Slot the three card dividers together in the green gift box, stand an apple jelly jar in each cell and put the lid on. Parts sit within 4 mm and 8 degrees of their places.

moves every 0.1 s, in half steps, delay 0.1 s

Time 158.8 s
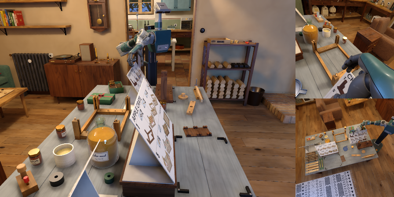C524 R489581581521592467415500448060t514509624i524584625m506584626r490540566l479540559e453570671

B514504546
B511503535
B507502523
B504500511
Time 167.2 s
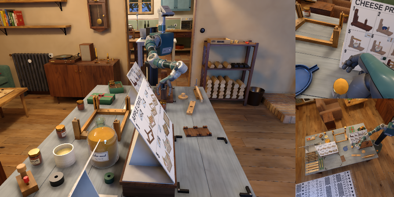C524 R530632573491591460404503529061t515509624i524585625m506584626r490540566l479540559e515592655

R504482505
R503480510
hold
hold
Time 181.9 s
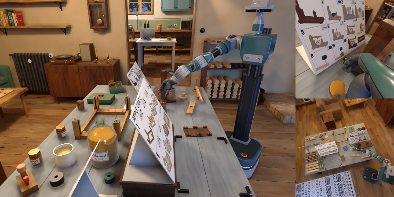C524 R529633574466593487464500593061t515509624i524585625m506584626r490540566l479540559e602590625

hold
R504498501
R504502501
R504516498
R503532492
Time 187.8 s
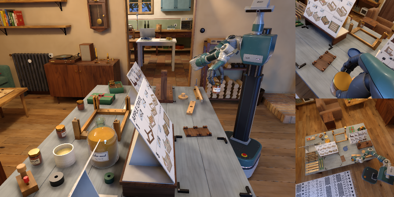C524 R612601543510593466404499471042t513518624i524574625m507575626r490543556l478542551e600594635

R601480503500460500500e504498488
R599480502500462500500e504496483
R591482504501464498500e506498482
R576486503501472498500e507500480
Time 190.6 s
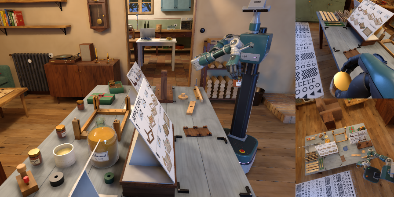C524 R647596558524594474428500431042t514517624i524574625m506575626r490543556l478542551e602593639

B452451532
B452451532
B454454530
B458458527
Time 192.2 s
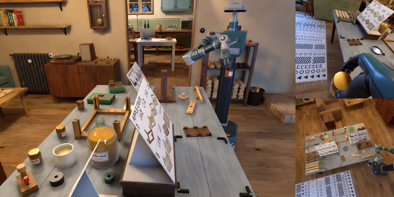C524 R653596611529594480445500416042t515517624i524574625m506575626r490543556l478542551e591593680

B473445528
B473445529
B474446528
B476449526
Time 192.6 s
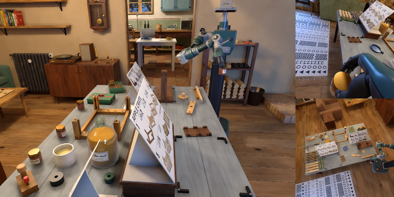C524 R646596628531593483452500412042t515517624i524574625m506575626r490543556l478542551e579593692

B478454523
B481461520
B485469517
B489478512
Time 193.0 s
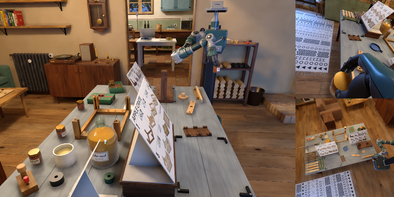C524 R639596641532593485458500409042t515517624i524574625m506575626r490543556l478542551e569593700

B494488506
hold
B500498501
B499496502
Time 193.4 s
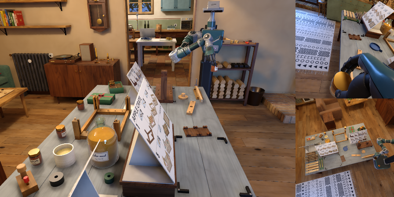C524 R637596646532593486460500408042t515517624i524574625m506575626r490543556l478542551e565593703

B497492504
B496489505
B495486506
B495483507
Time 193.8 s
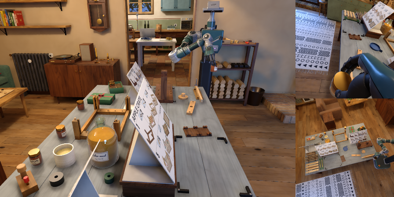C524 R636596647533594486461500408042t515517624i524574625m506575626r490543556l478542551e563593704

B494481509
B494479510
B493476511
B492473512
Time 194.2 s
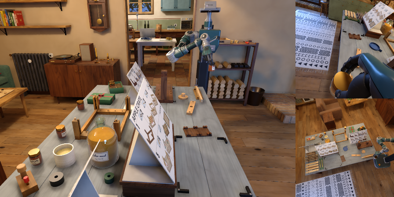C524 R632596651533594487463500407042t515517624i524574625m506575626r490543556l478542551e558593706

B491471514
B490469515
B490466516
B489464517
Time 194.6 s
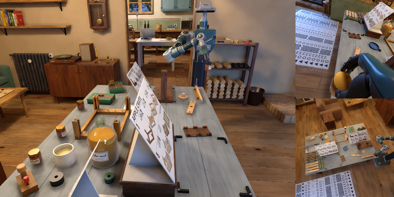C524 R627596656533594488467500406042t515517624i524574625m506575626r490543556l478542551e550593709

B489461517
B488459518
B487457520
B486455521
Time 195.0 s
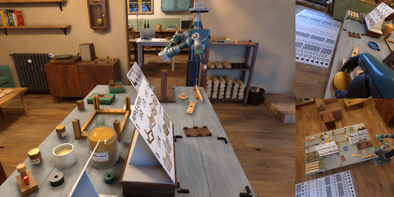C524 R618596663534594490471500404042t515517624i524574625m506575626r490543556l478542551e539593712

B486453522
B486451522
B485449523
B485448524
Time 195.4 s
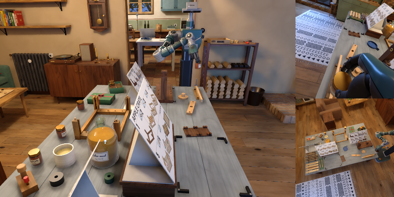C524 R608596672534594492477500403042t515517624i524574625m506575626r490543556l478542551e526593715

B484446525
B484444526
B483443527
B483442527
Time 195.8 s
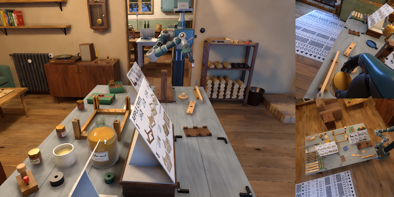C524 R595596680535594494484500401042t515517624i524574625m506575626r490543556l478542551e511593718

B483440527
B483439528
B482438529
B482438529
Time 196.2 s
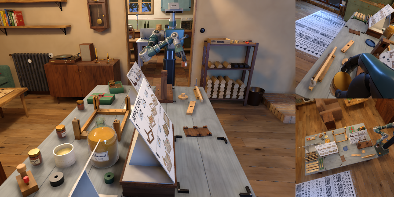C524 R580596689535594497492500400042t515517624i524574625m506575626r490543556l478542551e493593720

B482437529
B482436529
B481435530
B481435530
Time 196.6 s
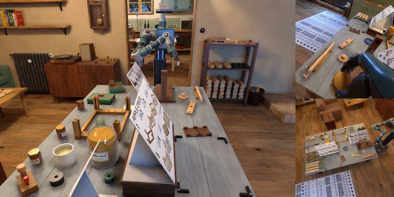C524 R564596697535594500500500400042t515517624i524574625m506575626r490543556l478542551e475593720

B481435530
Rt503521496 B481435530
B481434530
B482434530
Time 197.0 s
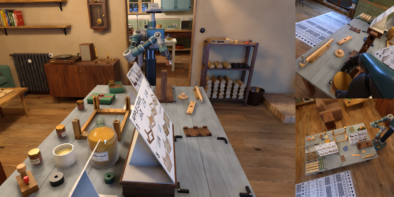C524 R546596703535594503509500400042t515517624i524574625m506575626r490543556l478542551e455593719

B482435530
B482436530
B481436530
B481436529
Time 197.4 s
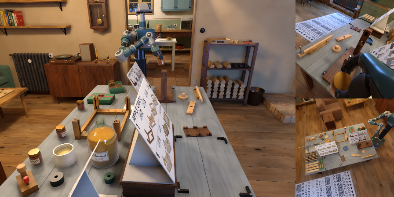C524 R528596708535594506518500402042t515517624i524574625m506575626r490543556l478542551e436593716

B482437529
B482438529
B483438529
B483439528
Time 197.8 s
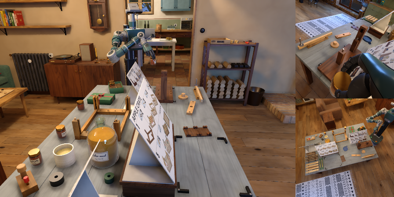C524 R510596712534593509526500403042t516517624i524574625m506575626r490543556l478542551e418593712

B483441527
B483443526
B483444526
B484445526
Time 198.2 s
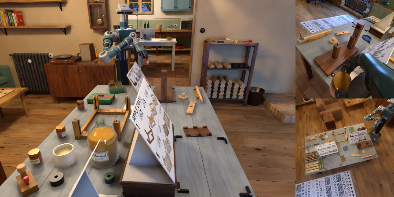C524 R493596713533594512533500406042t516517624i524574625m506575626r490543556l478542551e402593706

B484446525
Rt501521496 B485448524
B485450523
B486452522
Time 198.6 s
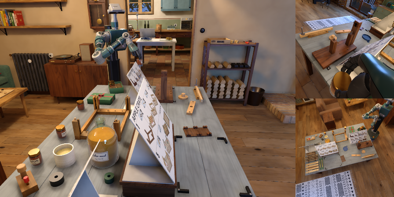C524 R478596714533594514540500408042t515517624i524574625m506575626r490543556l478542551e387593700

B486453521
B487455520
B487458520
B488460519
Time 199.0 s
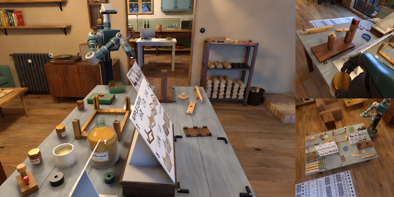C524 R464596713532594516545500411042t515517624i524574625m506575626r490543556l478542551e374593694

B489462518
B490465516
B490467515
B491470514
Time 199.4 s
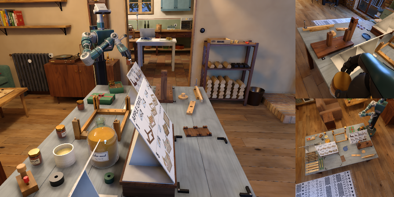C524 R454596712531594518550500413042t515517624i524574625m506575626r490543556l478542551e364593689

B491472513
B492475512
B493477511
B494479509
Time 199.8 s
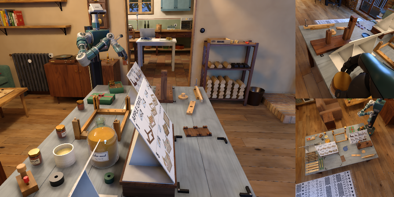C524 R445596711530594519553500415042t515517624i524574625m506575626r490543556l478542551e357593684

B495482508
B495485507
B496488506
Rt500521496 B497491504
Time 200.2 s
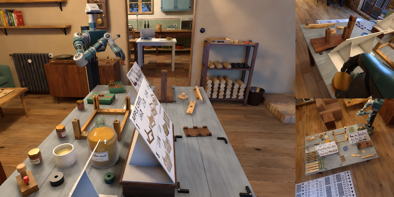C524 R440596710530593519555500417042t515517624i524574625m506575626r490543556l478542551e353593681

B498494503
B499496502
B499497501
B499493503
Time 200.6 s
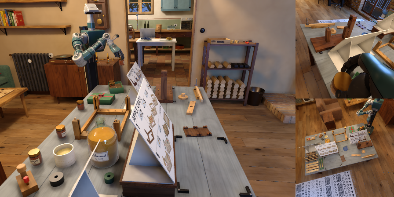C524 R438596710529594520556500417042t514517624i524574625m506575626r490543556l478542551e351593680

B498486507
B497476512
Rt503521496 B496467515
B495459519
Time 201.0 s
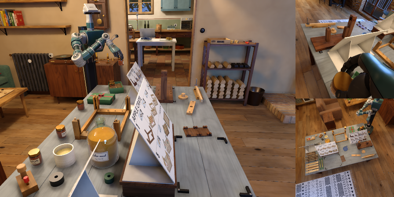C524 R436596709529594520557500418042t514517624i524574625m506575626r490543556l478542551e348593677

B495453522
B495448524
B494445525
B494444526
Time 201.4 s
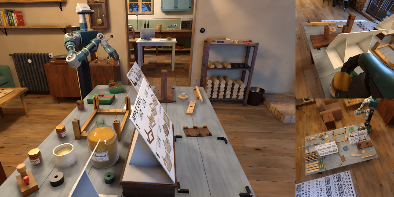C524 R425596703528594522562500422042t514517624i524574625m506575626r490543556l478542551e340593666

B494444527
B494445526
B494447525
B495452522
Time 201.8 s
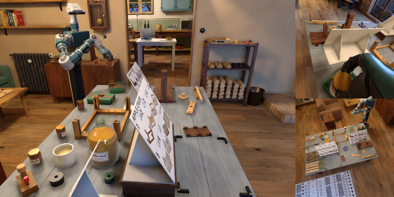C524 R413596696526594524568500427042t514517624i524574625m506575626r490543556l478542551e331593653

B496458520
B496465517
B497473513
B497482509
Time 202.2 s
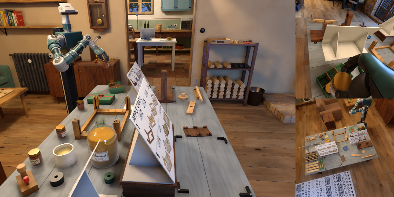C524 R404596689525593526572500431042t514517624i524574625m506575626r490543556l478542551e325593642

B499491504
B500495503
B503491504
B505481509
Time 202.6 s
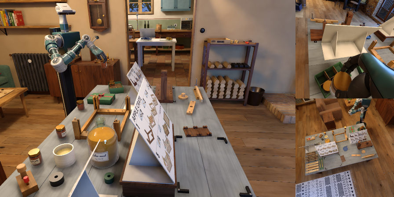C524 R401596687524594526573500432042t514517624i524574625m506575626r490543556l478542551e323593638

B508471514
B510462518
B513455521
B514450524
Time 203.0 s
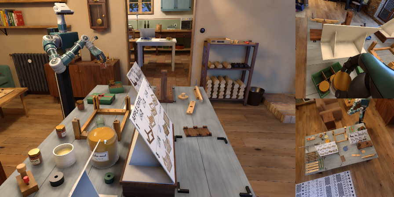C524 R400596681523594527576500435042t514517624i524574625m506575626r490543556l478542551e323593629

B516447526
B516445528
B516444528
B516445527
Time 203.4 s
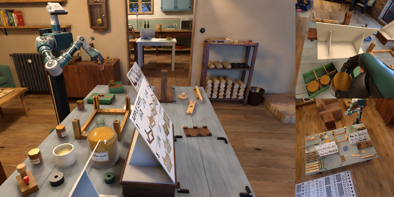C524 R397596667521594528580500440042t514517624i524574625m506575626r490543556l478542551e324593610

B515448525
B514452523
B512458521
B510465517
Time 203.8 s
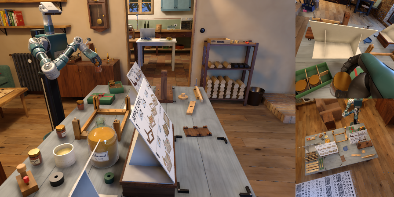C524 R395596653519593530584500446042t514517624i524574625m506575626r490543556l478542551e327593592

B508473513
B505482509
B502492504
hold
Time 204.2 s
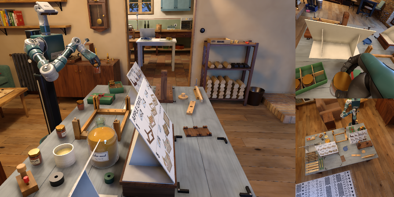C524 R395596646518593531586500450042t514517624i524574625m506575626r490543556l478542551e330593581

hold
R510506517 B500500501
R523518529
R537528548
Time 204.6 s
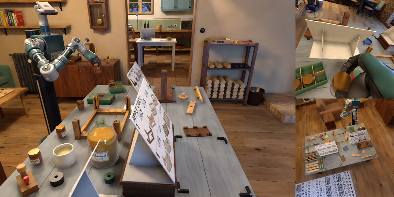C524 R396596647518594530586500450042t514517624i524574625m506575626r490543556l478542551e330593582

R546534563
R551538576
R555540578e540510561
R556542580e539506562
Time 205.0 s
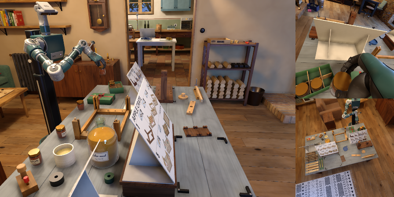C524 R404603659517594531587500450042t514517624i524574625m506575626r490543556l478542551e337596592

R557542578e537506566
R559542579e535506572
R558542581e532504575
R556542580e534488569
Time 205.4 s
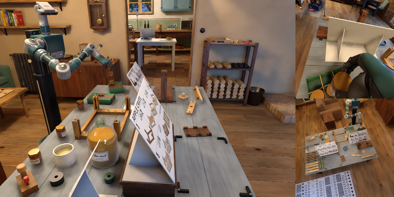C524 R416612675517594530587500450042t514517624i524574625m506575626r490543556l478542551e345598606

R554544576e538466557
R543548560e535454537
R530554541e524462525
R515548520e513474509
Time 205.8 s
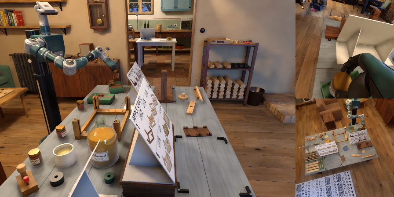C524 R427622690517594530587500450042t515517624i524574625m506575626r490543556l478542551e352592618

R505536506e507482500
R499520502e503488495
hold
hold
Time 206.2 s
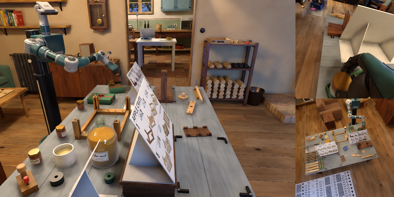C524 R429630693518594530587500450042t514517624i524574625m506575626r490543556l478542551e354588619

hold
hold
R498498499
R498498496
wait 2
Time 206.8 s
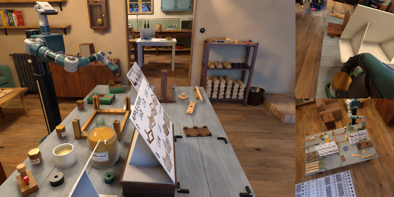C524 R429631692518594530586500450042t515517624i524574625m506575626r490543556l478542551e354588619

R497496500
hold
R497498500
R496502502499500502500
R495506504
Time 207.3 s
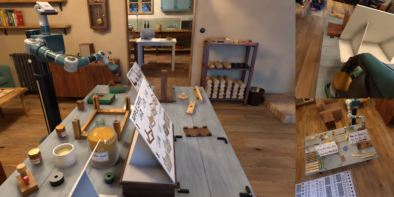C524 R429630692518594530586500450042t515517624i524574625m506575626r490543556l478542551e354588619

R495508504497500500500
R496510502
R499510502
R500510500
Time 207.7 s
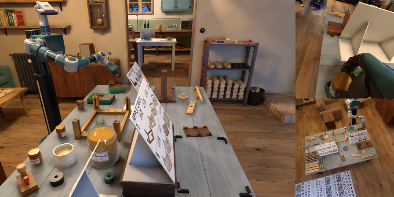C524 R429632692517594529586500450042t515517624i524574625m506575626r490543556l478542551e354589619

R498510499
R497510500
R497512500
R497510500
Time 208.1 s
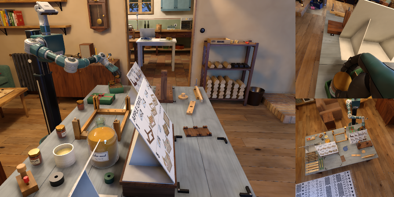C524 R429635692517594529586500450042t514517624i524574625m506575626r490543556l478542551e353590620

R497510500
R497510500
R499510502
R500510500
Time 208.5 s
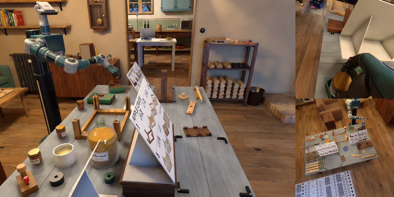C524 R429638692517594529586500450042t515517624i524574625m506575626r490543556l478542551e353591620

R498510499
R497510500t503522495
R497510500
R499510502
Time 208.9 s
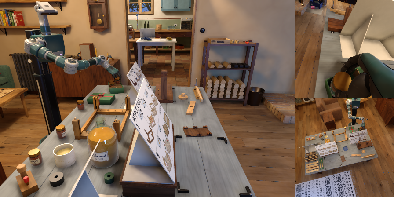C524 R429640692517594529586500450042t515517624i524574625m506575626r490543556l478542551e352593620

R497510500
R497510500e502498501
R497510500
R500508500
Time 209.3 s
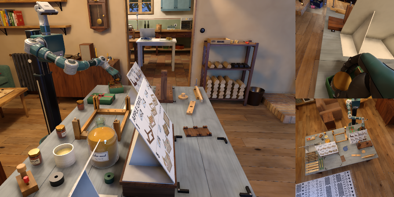C524 R429643692517594529586500450042t515517624i524574625m506575626r490543556l478542551e352594621

R499510502
R498510499
R497508500
R498506499t501521496
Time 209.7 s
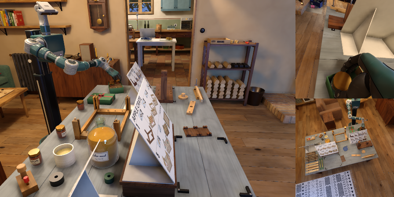C524 R429645692517594529586500450042t515517624i524574625m506575626r490543556l478542551e352594621

hold
R499498502
R498498499
hold
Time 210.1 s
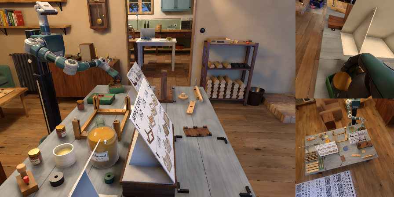C524 R429645692518594529586500450042t515517625i524574625m506574626r490543556l478542551e352594621

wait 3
Rt501519496i499492499m500490497
Rt500509499i500496500m500496499
R498500499t500499500i500501500m500501500
Rt500499500
Rt500499500i500502500m500502500
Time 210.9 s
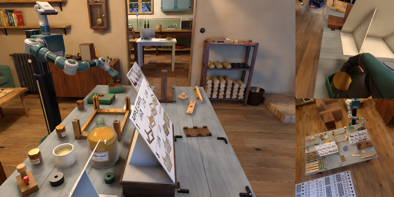C524 R429645692517594529586500450045t515515625i524576625m507576626r490543556l478542551e352594621

Rt500499500i500502500m500502500
Rt500497500i500504500m500504500
Rt500492500i500507500m500508500r500498504l500500503
Rt500495500r500499504l500499503
Rr500498507l501498506
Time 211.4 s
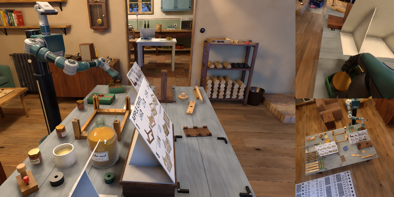C524 R429645692517594529586500450057t515510625i524582625m507582626r490542558l478541553e352595621

hold
R497482500r500500504l500500503
R497460500r500500502l500500502
R490440483500504500500r500500502
